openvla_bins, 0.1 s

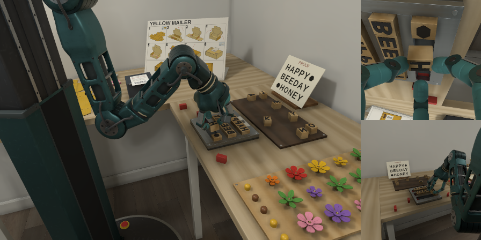R 95 1 797, 9 58 81, -98 -10 18, 27, tips 0 -24 152, 20 11 152, -15 9 150. Base. Camera 1317, -9 -87 -49

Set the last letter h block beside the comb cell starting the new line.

128 133 130 129 129 126 21 128 128 128 128 128 128 128 128 128 128 128 128
